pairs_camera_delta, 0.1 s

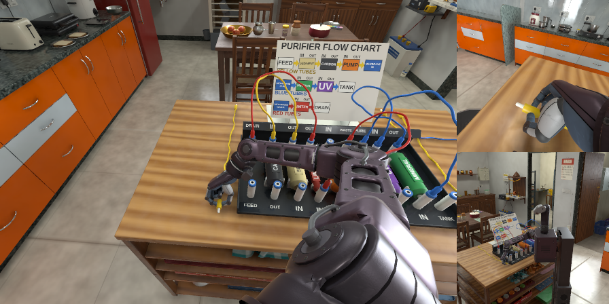R -28 165 644, 3 96 27, -99 -1 15, 2, tips 15 28 90, 15 48 91, 5 36 55, -8 34 50, -18 34 45. Base. Head -41 46. Camera 609, 0 -70 -72

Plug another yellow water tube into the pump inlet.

position x=+0 y=-3 z=-3 rotation rx=-0.1 ry=+0.0 rz=+0.0 grip=-2 thumb thumb_x=+3 thumb_y=+20 thumb_z=-11 index index_x=+5 index_y=-18 index_z=-13 middle middle_x=+0 middle_y=+1 middle_z=-2 ring ring_x=+0 ring_y=+0 ring_z=-1 little little_x=+0 little_y=+0 little_z=-1 | base forward=+0 left=+0 turn_left=+0.0 | head pan=+0.1 tilt=+0.0
